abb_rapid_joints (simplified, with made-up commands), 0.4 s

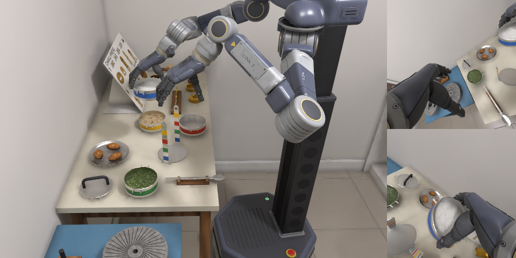R joints 21 69 -77 97 32 -94 71, 531 -46 279, 2 0 -100, 99 -11 2, 96, tips 17 -17 121, 21 113 120, 4 112 123, -12 110 121, -28 104 102. L joints 68 75 -60 120 66 -94 35, 441 260 385, 0 0 -100, -100 9 0, 96, tips 15 12 123, 21 -106 124, 4 -106 125, -13 -107 122, -28 -104 102. Torso joints 696. Base. Camera 531 1156 883, -12 -82 -56, -99 14 -1
T_ROB_R: MoveAbsJ [20.8,68.6,-77.1,96.9,32.3,-93.9,71.3], v10, fine, tool0;
T_ROB_R: g_MoveTo 96.0;
T_ROB_R: Set_thumb [17.1,-16.6,121.1];
T_ROB_R: Set_index [20.9,112.7,120.3];
T_ROB_R: Set_middle [4.0,112.5,122.9];
T_ROB_R: Set_ring [-12.2,109.7,120.8];
T_ROB_R: Set_little [-28.1,103.6,102.4];
T_ROB_L: MoveAbsJ [67.9,74.7,-59.7,119.6,66.4,-94.0,34.6], v10, fine, tool0;
T_ROB_L: g_MoveTo 96.0;
T_ROB_L: Set_thumb [15.1,12.0,123.1];
T_ROB_L: Set_index [21.1,-105.7,124.2];
T_ROB_L: Set_middle [4.0,-106.2,125.3];
T_ROB_L: Set_ring [-12.5,-106.9,121.6];
T_ROB_L: Set_little [-28.1,-104.4,102.2];
Set_torso [696.2];
Set_base [0.0,0.0,0.0];

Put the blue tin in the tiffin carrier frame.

T_ROB_R: MoveAbsJ [13.3,66.5,-78.4,98.8,28.9,-99.8,78.7], v150, fine, tool0;
T_ROB_R: Set_thumb [10.1,19.4,124.1];
T_ROB_R: Set_index [18.4,82.1,126.2];
T_ROB_R: Set_middle [5.9,92.0,125.5];
T_ROB_R: Set_ring [-10.2,92.7,124.8];
Set_base [-0.1,0.1,0.0];
